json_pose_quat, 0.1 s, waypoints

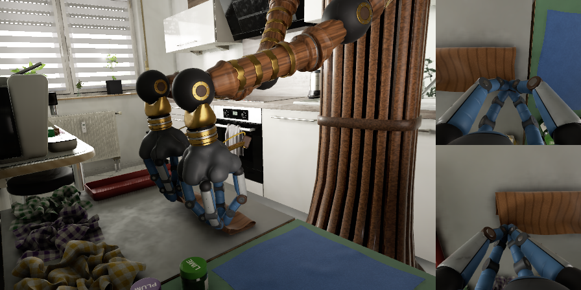R 743 -207 808, -11 2 -99, 81 58 -8, 1, tips 0 -10 182, 10 -1 184, -2 10 184, -12 1 183. L 776 -8 802, -15 3 -99, -57 81 11, 4, tips 0 12 176, 10 2 175, -1 -11 176, -12 -1 176. Base. Camera 1197 411 1100, -70 -68 -22, -69 72 -5
{"right": {"position": [0.743, -0.207, 0.808], "rotation": [0.051, -0.459, -0.887, 0.017], "gripper": 0.001, "thumb": [0.000, -0.010, 0.182], "index": [0.010, -0.001, 0.184], "middle": [-0.002, 0.010, 0.184], "ring": [-0.012, 0.001, 0.183]}, "left": {"position": [0.776, -0.008, 0.802], "rotation": [0.065, 0.303, -0.950, -0.037], "gripper": 0.004, "thumb": [0.000, 0.012, 0.176], "index": [0.010, 0.002, 0.175], "middle": [-0.001, -0.011, 0.176], "ring": [-0.012, -0.001, 0.176]}, "base": [0.000, 0.000, 0.000]}

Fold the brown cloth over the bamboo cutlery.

{"right": {"position": [0.745, -0.207, 0.805], "rotation": [0.025, -0.459, -0.888, 0.006], "gripper": 0.000, "thumb": [0.000, 0.009, 0.170], "index": [-0.019, 0.000, 0.169], "middle": [0.000, -0.019, 0.168], "ring": [0.015, 0.000, 0.168]}, "left": {"position": [0.779, -0.009, 0.801], "rotation": [0.069, 0.303, -0.950, -0.036], "gripper": 0.000, "thumb": [0.000, 0.007, 0.173], "index": [0.000, 0.000, 0.169], "middle": [0.000, 0.001, 0.169], "ring": [-0.001, 0.000, 0.169]}, "base": [0.001, 0.000, 0.000]}
